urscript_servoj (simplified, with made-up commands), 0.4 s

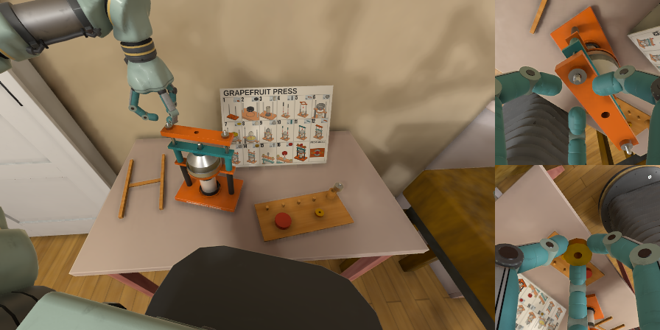R joints 127 73 -95 121 -119 140 48, 336 -368 337, 1 0 -100, -65 76 0, 22, tips 0 -19 146, 18 9 146, -16 10 146. L joints 119 52 -104 97 -113 117 2, 491 312 308, 3 0 -100, 100 -6 3, 32, tips 0 24 132, 21 -12 133, -21 -12 133. Torso joints 326. Base. Camera 103 15 600, 67 14 -73, 20 -98 0
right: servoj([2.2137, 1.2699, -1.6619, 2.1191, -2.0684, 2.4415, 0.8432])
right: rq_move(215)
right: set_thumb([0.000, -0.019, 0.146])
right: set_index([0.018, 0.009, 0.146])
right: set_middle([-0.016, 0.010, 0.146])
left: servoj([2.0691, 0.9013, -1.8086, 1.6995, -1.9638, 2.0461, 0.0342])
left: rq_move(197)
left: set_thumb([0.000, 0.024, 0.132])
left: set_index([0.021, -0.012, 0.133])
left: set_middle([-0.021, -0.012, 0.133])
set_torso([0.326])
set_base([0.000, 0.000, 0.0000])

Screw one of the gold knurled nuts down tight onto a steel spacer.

right: servoj([2.2043, 1.2537, -1.6588, 2.1168, -2.0537, 2.4229, 0.8123])
right: rq_move(241)
right: set_thumb([0.001, -0.006, 0.140])
right: set_index([0.002, 0.001, 0.138])
right: set_middle([-0.002, -0.001, 0.137])
left: servoj([2.0814, 0.9056, -1.8064, 1.7043, -1.9676, 2.0663, 0.0816])
left: rq_move(177)
left: set_thumb([0.000, 0.031, 0.133])
left: set_index([0.027, -0.015, 0.133])
left: set_middle([-0.027, -0.015, 0.133])
